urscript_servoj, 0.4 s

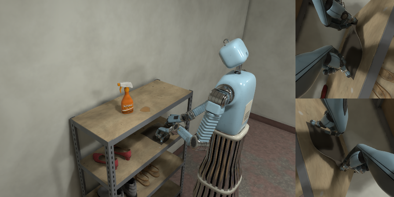R joints 33 27 -74 86 -16 -58 58, 499 -41 893, 18 -38 -91, 91 42 0, 0, tips 17 78 127, 18 94 127, 7 67 81, -10 65 57, -22 63 51. L joints 5 15 -33 84 -27 -40 23, 484 124 859, 14 40 -91, -94 34 1, 18, tips 17 -60 127, 16 -119 128, 7 -68 82, -9 -63 71, -20 -60 63. Torso joints 613. Camera -454 1358 2027, 58 -67 -46, -75 -66 1
servoj([0.5840, 0.4684, -1.2924, 1.4975, -0.2853, -1.0196, 1.0127]) # right
rq_move(255) # right
set_thumb([0.017, 0.078, 0.127]) # right
set_index([0.018, 0.094, 0.127]) # right
set_middle([0.007, 0.067, 0.081]) # right
set_ring([-0.010, 0.065, 0.057]) # right
set_little([-0.022, 0.063, 0.051]) # right
servoj([0.0809, 0.2609, -0.5716, 1.4676, -0.4659, -0.7006, 0.4082]) # left
rq_move(214) # left
set_thumb([0.017, -0.060, 0.127]) # left
set_index([0.016, -0.119, 0.128]) # left
set_middle([0.007, -0.068, 0.082]) # left
set_ring([-0.009, -0.063, 0.071]) # left
set_little([-0.020, -0.060, 0.063]) # left
set_torso([0.613])

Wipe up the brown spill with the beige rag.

set_thumb([0.017, 0.087, 0.123]) # right
set_index([0.019, 0.086, 0.125]) # right
set_middle([0.007, 0.065, 0.077]) # right
servoj([0.0838, 0.2569, -0.5707, 1.4559, -0.4701, -0.6947, 0.4121]) # left
rq_move(211) # left
set_thumb([0.016, -0.059, 0.127]) # left
set_middle([0.007, -0.069, 0.081]) # left
set_ring([-0.010, -0.063, 0.071]) # left
